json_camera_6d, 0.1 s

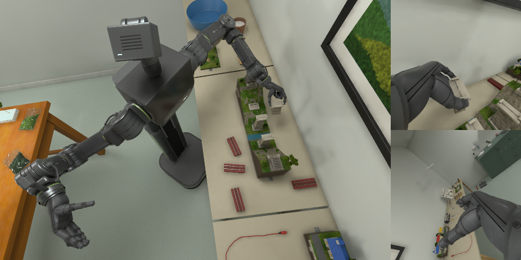R -279 240 492, 99 13 -6, -14 97 -20, 81, tips 13 -10 103, 18 89 104, 3 90 105, -11 90 102, -24 88 86. L 423 -138 995, 16 93 33, -97 9 23, 36, tips 13 -7 105, 13 -72 106, 6 -38 53, -9 -35 48, -18 -35 43. Base. Camera 1115, -10 -43 -90
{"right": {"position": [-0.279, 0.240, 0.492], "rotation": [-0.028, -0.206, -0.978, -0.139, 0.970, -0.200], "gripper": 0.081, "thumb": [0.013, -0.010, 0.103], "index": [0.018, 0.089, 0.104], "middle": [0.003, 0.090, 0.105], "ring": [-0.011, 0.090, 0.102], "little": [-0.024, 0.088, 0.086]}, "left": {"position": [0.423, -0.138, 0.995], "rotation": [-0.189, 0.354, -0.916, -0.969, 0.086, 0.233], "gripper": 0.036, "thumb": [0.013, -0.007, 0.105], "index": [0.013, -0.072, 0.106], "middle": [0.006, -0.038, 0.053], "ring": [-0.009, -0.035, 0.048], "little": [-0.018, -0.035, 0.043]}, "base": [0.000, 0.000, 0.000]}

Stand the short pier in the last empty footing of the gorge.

{"right": {"position": [-0.280, 0.239, 0.492], "rotation": [-0.029, -0.207, -0.978, -0.139, 0.970, -0.201], "gripper": 0.081, "thumb": [0.013, -0.010, 0.103], "index": [0.018, 0.089, 0.104], "middle": [0.003, 0.090, 0.105], "ring": [-0.011, 0.090, 0.102], "little": [-0.024, 0.088, 0.086]}, "left": {"position": [0.384, -0.183, 1.021], "rotation": [-0.097, 0.348, -0.933, -0.981, 0.123, 0.148], "gripper": 0.020, "thumb": [0.013, -0.025, 0.103], "index": [0.014, -0.053, 0.104], "middle": [0.006, -0.038, 0.053], "ring": [-0.009, -0.035, 0.047], "little": [-0.018, -0.035, 0.043]}, "base": [0.000, 0.000, 0.000]}
